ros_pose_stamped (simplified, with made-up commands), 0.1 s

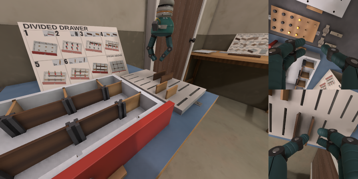R 509 -363 109, 1 1 -100, 88 47 1, 16, tips 0 -17 145, 12 16 146, -12 16 147. L 393 366 234, 0 -1 -100, 91 41 0, 31, tips 0 25 145, 12 -23 147, -12 -23 147. Base. Head -30 30. Camera 186 -46 190, 75 -44 -50, -50 -86 0
right_pose: {position: {x: 0.5089, y: -0.3632, z: 0.1095}, orientation: {x: 0.514, y: 0.858, z: 0.006, w: 0.002}}
right_gripper: {position: 0.0159}
right_thumb: {thumb_x: 0.0000, thumb_y: -0.0170, thumb_z: 0.1449}
right_index: {index_x: 0.0115, index_y: 0.0163, index_z: 0.1463}
right_middle: {middle_x: -0.0115, middle_y: 0.0157, middle_z: 0.1466}
left_pose: {position: {x: 0.3927, y: 0.3661, z: 0.2342}, orientation: {x: 0.545, y: 0.839, z: -0.003, w: 0.002}}
left_gripper: {position: 0.0307}
left_thumb: {thumb_x: 0.0000, thumb_y: 0.0246, thumb_z: 0.1454}
left_index: {index_x: 0.0115, index_y: -0.0233, index_z: 0.1468}
left_middle: {middle_x: -0.0115, middle_y: -0.0230, middle_z: 0.1467}
base: {forward: 0.0000, left: 0.0000, turn_left: 0.000}
head: {pan: -0.528, tilt: 0.524}

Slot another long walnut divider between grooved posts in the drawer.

right_pose: {position: {x: 0.5084, y: -0.3793, z: 0.0799}, orientation: {x: 0.579, y: 0.815, z: 0.002, w: 0.003}}
right_gripper: {position: 0.0157}
right_thumb: {thumb_x: 0.0000, thumb_y: -0.0163, thumb_z: 0.1449}
right_index: {index_x: 0.0115, index_y: 0.0156, index_z: 0.1463}
right_middle: {middle_x: -0.0115, middle_y: 0.0152, middle_z: 0.1466}
left_pose: {position: {x: 0.3926, y: 0.3663, z: 0.2343}, orientation: {x: 0.544, y: 0.839, z: -0.003, w: 0.002}}
left_gripper: {position: 0.0311}
left_thumb: {thumb_x: 0.0000, thumb_y: 0.0251, thumb_z: 0.1454}
left_index: {index_x: 0.0115, index_y: -0.0243, index_z: 0.1468}
left_middle: {middle_x: -0.0115, middle_y: -0.0240, middle_z: 0.1466}
base: {forward: 0.0001, left: -0.0001, turn_left: 0.000}
head: {pan: -0.526, tilt: 0.524}
